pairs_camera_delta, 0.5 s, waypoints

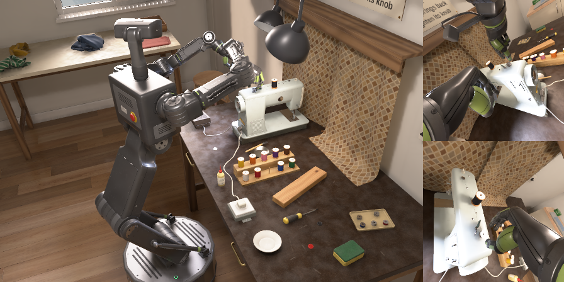R 210 -276 1929, 7 81 58, 94 15 -32, 29, tips 15 25 124, 24 70 125, 6 68 125, -10 40 62, -21 39 56. L 125 -365 2044, 31 87 38, -78 1 62, 0, tips 21 -44 81, 18 -46 124, 6 -43 74, -10 -40 66, -22 -38 60. Base. Camera 1214, -6 -82 -57

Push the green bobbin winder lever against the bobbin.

R: position x=-11 y=+58 z=-94 rotation rx=+15.9 ry=+10.9 rz=+9.0 grip=-1 thumb thumb_x=+0 thumb_y=+0 thumb_z=+0 index index_x=+0 index_y=-1 index_z=+0 middle middle_x=+0 middle_y=+0 middle_z=+0 ring ring_x=+0 ring_y=+0 ring_z=+4 little little_x=+0 little_y=+0 little_z=+3 | L: position x=+5 y=+3 z=-6 rotation rx=+0.1 ry=+0.0 rz=+0.0 thumb thumb_x=+0 thumb_y=+0 thumb_z=+0 index index_x=+0 index_y=-1 index_z=+0 middle middle_x=+0 middle_y=-1 middle_z=+0 ring ring_x=+0 ring_y=+0 ring_z=+0 little little_x=+0 little_y=+0 little_z=+0 | base forward=+0 left=+0 turn_left=+0.0
